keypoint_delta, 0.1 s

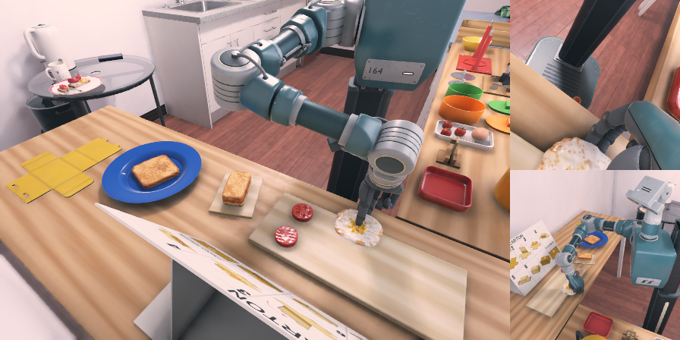R 237 474 402, -16 96 -25, 52 30 80, 34, tips 15 22 124, 24 71 125, 6 71 125, -10 41 66, -21 39 59. Base. Camera 498, -1 64 77, 100 2 0

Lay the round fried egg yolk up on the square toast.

R501504500505501509484492478t500511500i500489500m500489500r500500500l500500500 B500500500
